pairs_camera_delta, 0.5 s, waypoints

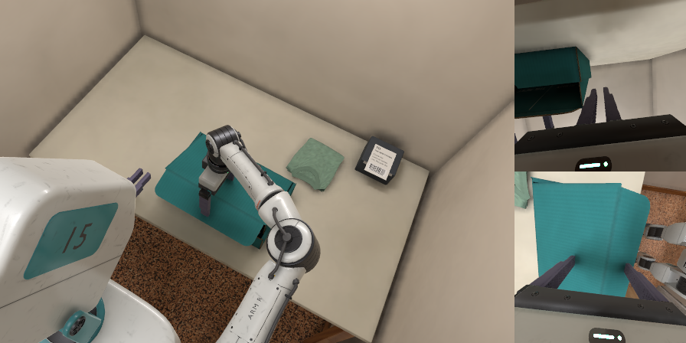R -109 61 1119, -13 50 86, -48 73 -49, 120. L -331 12 1164, 46 -67 59, -88 -45 17, 16. Base. Camera 1179, 11 -47 -88

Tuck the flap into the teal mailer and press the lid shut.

R: position x=+3 y=-8 z=-7 rotation rx=-0.3 ry=-0.2 rz=+0.2 grip=-1 | L: position x=-9 y=-25 z=+6 rotation rx=-17.1 ry=-11.1 rz=+4.7 grip=+5 | base forward=+0 left=+0 turn_left=+0.0
